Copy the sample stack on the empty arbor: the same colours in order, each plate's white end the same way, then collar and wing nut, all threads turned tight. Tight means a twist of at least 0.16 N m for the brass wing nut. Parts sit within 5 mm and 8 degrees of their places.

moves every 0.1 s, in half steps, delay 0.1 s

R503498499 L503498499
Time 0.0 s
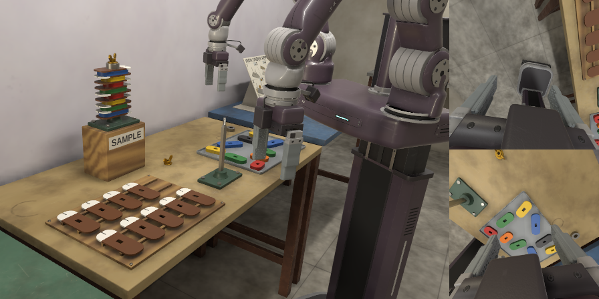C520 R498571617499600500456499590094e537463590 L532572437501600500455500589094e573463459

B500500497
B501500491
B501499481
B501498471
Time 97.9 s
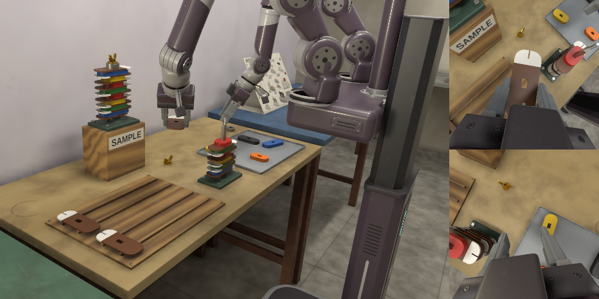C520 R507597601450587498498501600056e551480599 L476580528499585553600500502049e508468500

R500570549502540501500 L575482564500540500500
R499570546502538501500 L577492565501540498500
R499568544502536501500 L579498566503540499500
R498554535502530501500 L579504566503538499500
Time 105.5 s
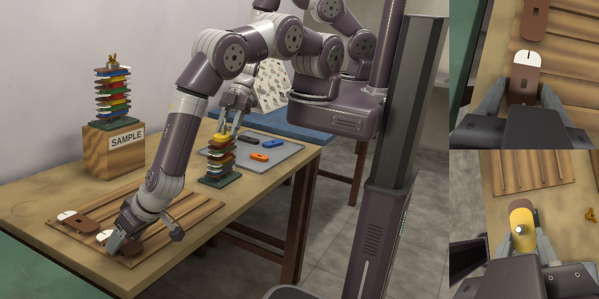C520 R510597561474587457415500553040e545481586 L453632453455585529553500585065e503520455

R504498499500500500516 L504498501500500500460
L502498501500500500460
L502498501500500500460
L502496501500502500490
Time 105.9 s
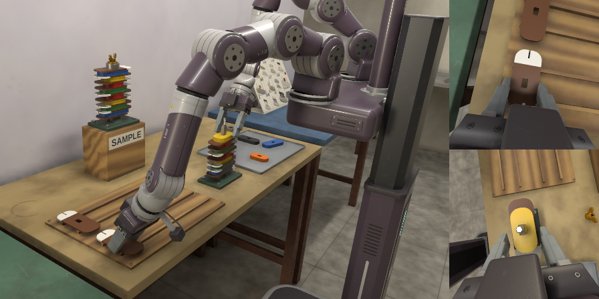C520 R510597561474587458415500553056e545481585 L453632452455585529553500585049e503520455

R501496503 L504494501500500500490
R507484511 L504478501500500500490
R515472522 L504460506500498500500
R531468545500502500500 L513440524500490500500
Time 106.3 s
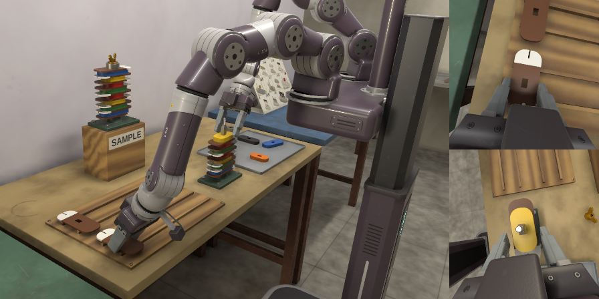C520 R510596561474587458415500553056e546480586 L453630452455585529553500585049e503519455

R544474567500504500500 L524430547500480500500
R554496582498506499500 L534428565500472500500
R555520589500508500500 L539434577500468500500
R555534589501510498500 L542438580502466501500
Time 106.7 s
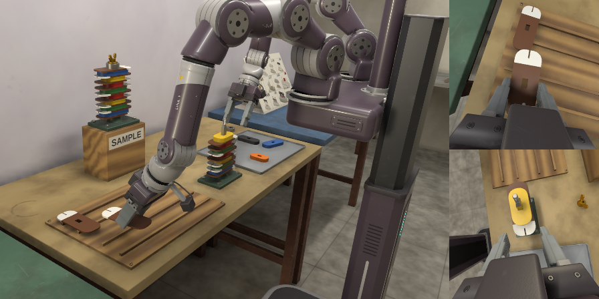C520 R518591574472586458416500555056e551475596 L457617460452585522542500591049e504502462

R557536590501510498500 L542440580502466501500
R557534590500510500500 L542440579503466499500
R557534590502510501500 L542440579503464499500
R559536591503510499500 L544438579500464500500
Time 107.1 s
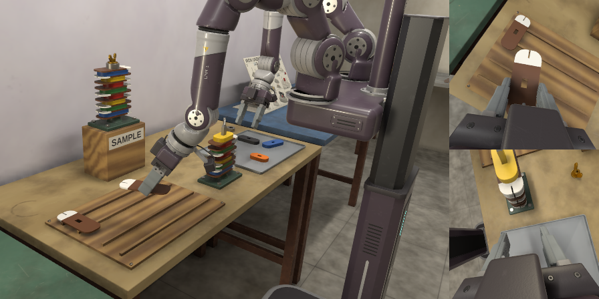C520 R529598593470586459420500561056e554480613 L465604477448585509517500598049e509487478

R557536590501510498500 L544440579500466500500
R557534592500512500500 L542440579500466500500
R557534592502510501500 L542442579503464499500
R555534591503510499500 L544444581503464499500
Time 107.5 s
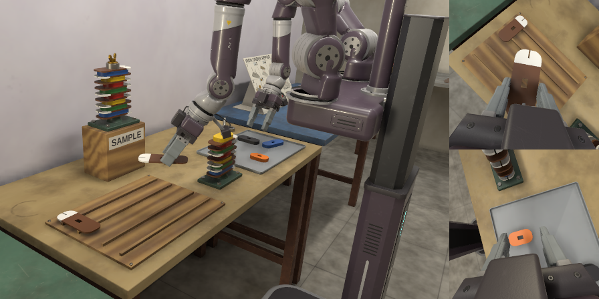C520 R540606612467586461425501566056e562487632 L473592493447585495491501600049e517475498

R555534589503510499500 L545448584502464501500
R555534589503510499500 L546456586500464500500
R555536589503510499500 L548462587500464500500
R554534589503510499500 L549472589503464499500
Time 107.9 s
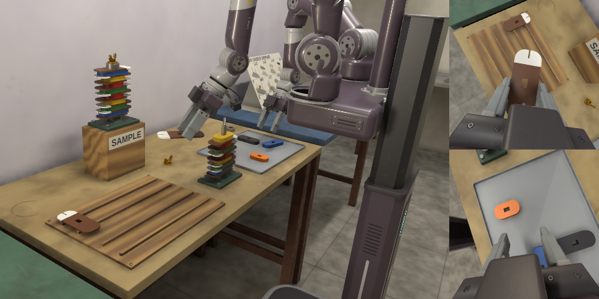C520 R552613631464586464430500571056e575494648 L483581510450585481465500594049e526464517

R549532583501510498500 L550480592503464499500
R541524565501508498500 L550488592501464498500
R528518546503506499500 L552496594501464498500
R515508524 L552504594503464499500
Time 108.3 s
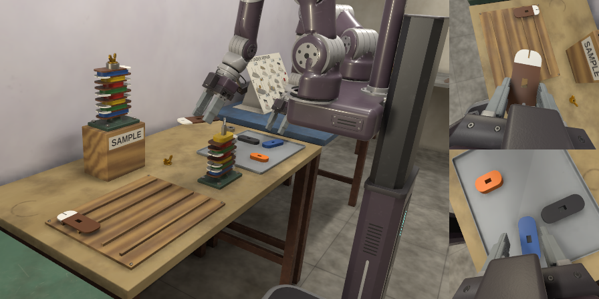C520 R562619648462586466435501576056e587501657 L493576529457584469442501581049e532460534

L552510593503464499500
L551512590503466499500
L549512585501468498500
L542510568501474498500
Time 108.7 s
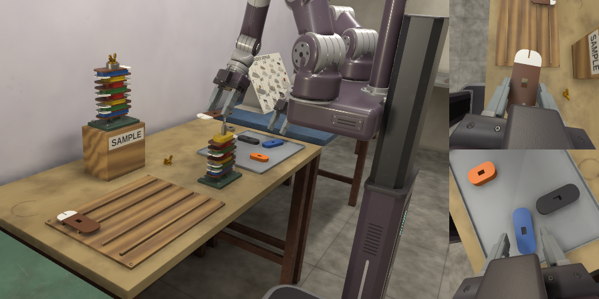C520 R564620651462587468436500577056e589503658 L503577549466584459423500564049e537464550

L530506547503482499500
L515504524
R501498496
hold
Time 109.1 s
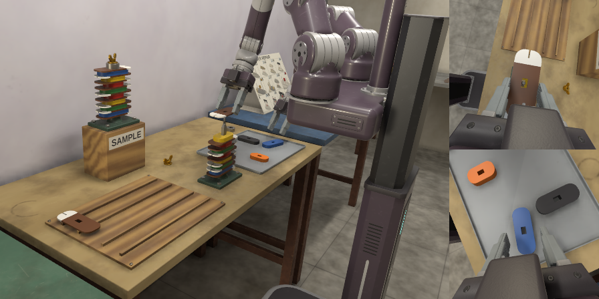C520 R564620651462587468436500577056e589503658 L510579560472585455415500553049e539468556

hold
hold
hold
R499498496 L499498496
R498498495 L498498493
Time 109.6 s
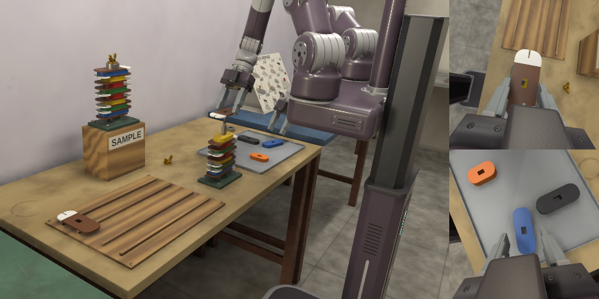C520 R564621651462587468436500577056e589503658 L510579560472585455415500553049e539468557

hold
hold
hold
R501504496 L503510499
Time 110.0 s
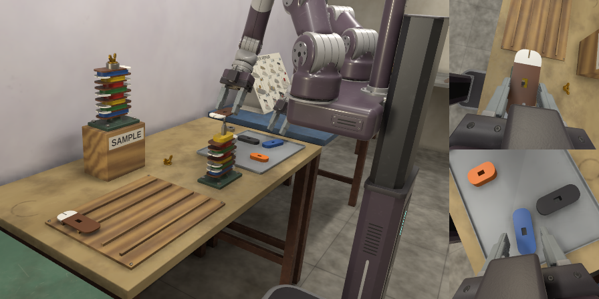C520 R563621651462587468436500577056e589503658 L509579559472585455415500553049e539468556

R503512497 L503522499
R503522497 L503526497
R503528497500498500500 L501524498500500500500
R503528497 L501526498
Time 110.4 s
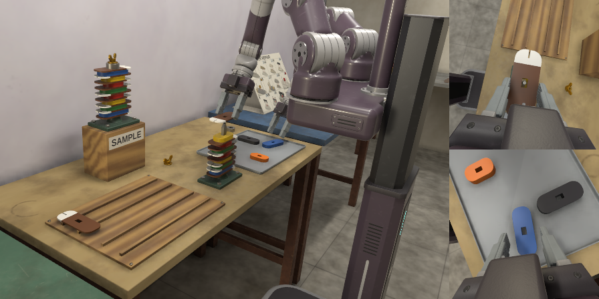C520 R564624650462587468436500576056e589505659 L510583559472585455415500553049e538471559

R503524497 L501528498
R503518497 L501536496
R501516496 L501544496
R501514498 L501542498
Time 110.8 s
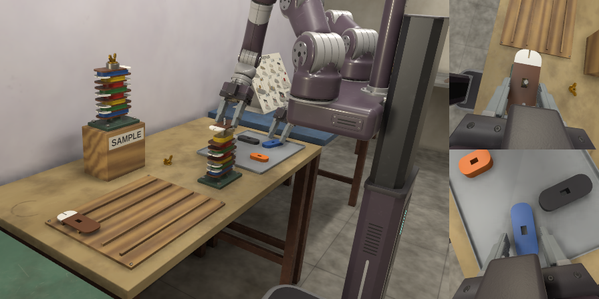C520 R564629650463587467435501576056e589511660 L510590559472585454415501553049e537476562

R501512498 L501534498
R501506498 L501518498
hold
hold
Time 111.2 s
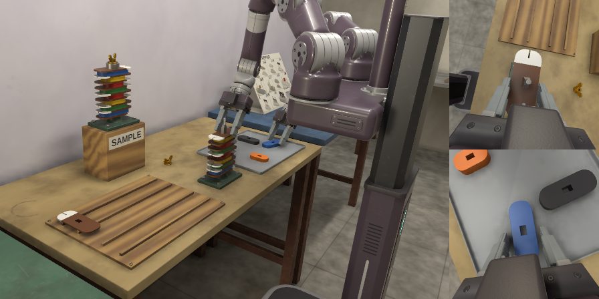C520 R564632650463587467435501576056e589514660 L510596559472585454415501553049e535482565

R501498498500500500460 L501500498502500501516
R501498498500500500460
R501498498500500500460
hold
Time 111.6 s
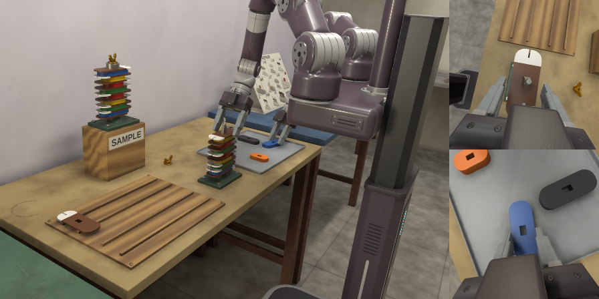C520 R564632650463587467435501576040e589514660 L510597560472585455415500553065e535482565

R501494498 L501494498
R499478496 L506482506
R496458492 L511468512500502500500
R486436474500498500500 L494454498500512500500
R474422453499494502500 L469448474500522500500
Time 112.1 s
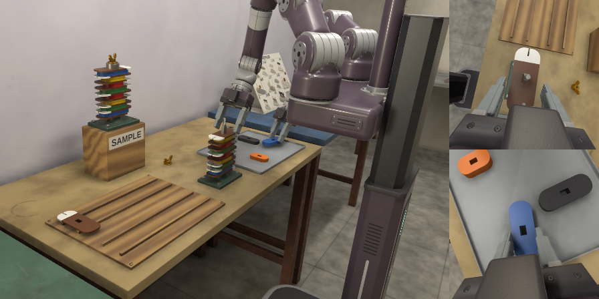C520 R564628650463587468435501576040e589509659 L511593561472585455415500553065e537479565

R462418434499492502500 L443456446500530500500
R454422425500492500500 L427470425500536500500
R453424422498490499500 L421478417500538500500
R455426423497490501500 L421478417497538501500
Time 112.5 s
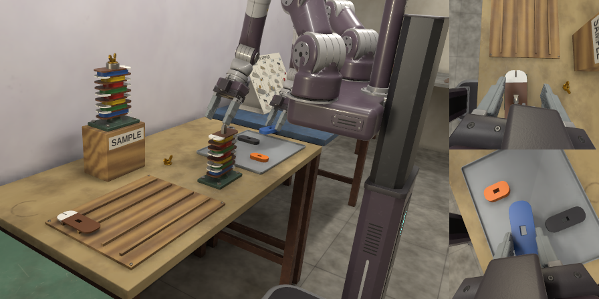C520 R557612639464587467432500573040e581493650 L500585552464585462428500569065e533470554

R455424423497492501500 L422480420497538501500
R455424423497492501500 L424484420499538502500
R456426421497490501500 L423492418499538502500
R456426421499490502500 L423500418499538502500
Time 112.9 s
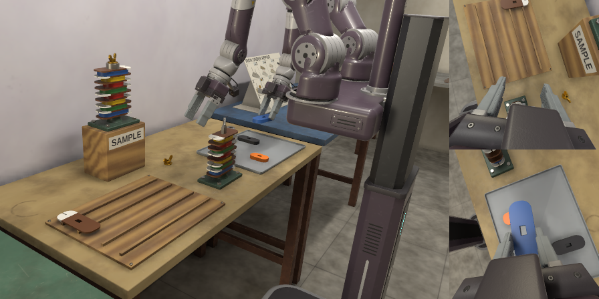C520 R547596623466587464428500569040e573478636 L484581536455585474450500586065e525465538

R452430420500490500500 L423508418499540502500
R451434417498492499500 L425514418501538503500
R448444412497490501500 L426522421499538502500
R447452409497490501500 L427530424499536502500
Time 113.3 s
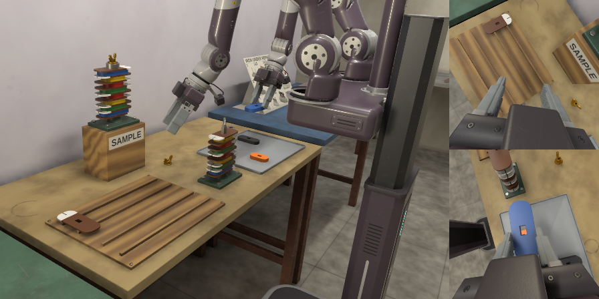C520 R537582606469587463424500564040e570465617 L467583519449585488476500597065e517467520

R443464408497490501500 L431538425499536502500
R442474405497492501500 L433544426499534502500
R441486403497492501500 L434550428499534502500
R441496403499492502500 L438556429500534500500
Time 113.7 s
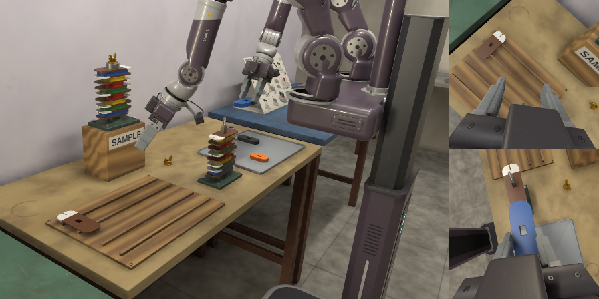C520 R526574587471587460419500559040e566460602 L452591504447585501502500600065e509477504

R443504404499490502500 L439560432500532500500
R447506409499492502500 L439562432499530502500
R459506428497494501500 L440562434499530502500
R472504452497496501500 L442560435501532503500
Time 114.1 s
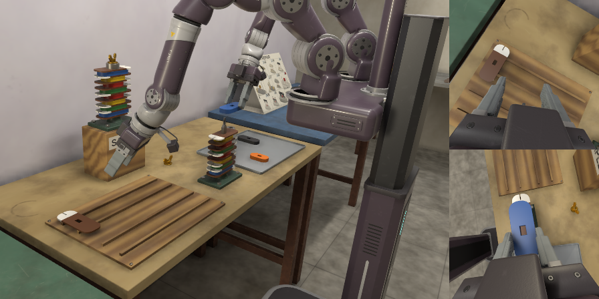C520 R514575567474587459416500554040e560463589 L439604489450585514526500597065e496491489

R485502476 L444558436499532502500
L447556439499528502500
L458546449499522502500
R504498501 L473532463499514502500
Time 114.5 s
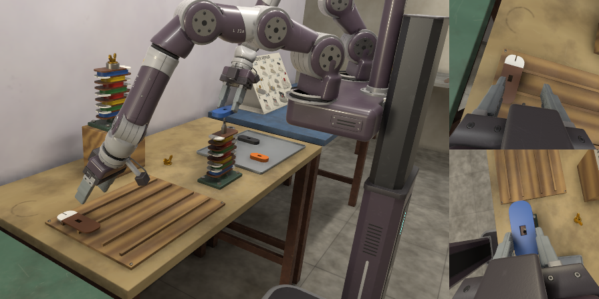C520 R509576560474587457415500553040e557465585 L426616476454585525547499588065e490509476

L486516480499508502500
hold
hold
hold
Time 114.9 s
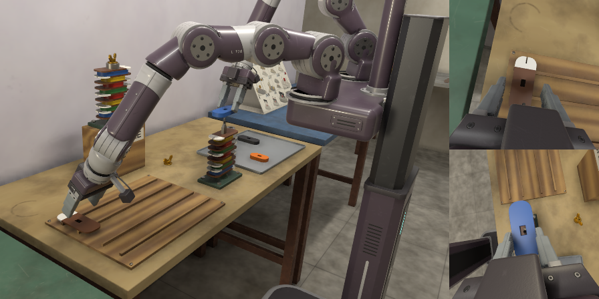C520 R509576560474587457415500553040e557465585 L422621471456585529554499584065e489518473

hold
hold
R504498501 L503496503
R505498504 L505496504
hold
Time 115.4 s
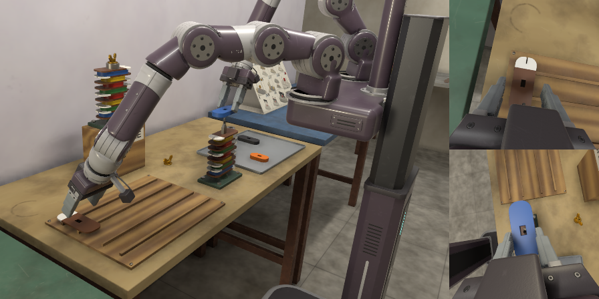C520 R509576560474587457415500553040e557465585 L422621471455585529554500584065e489518473

L504496501
hold
hold
R504510501 L502504501
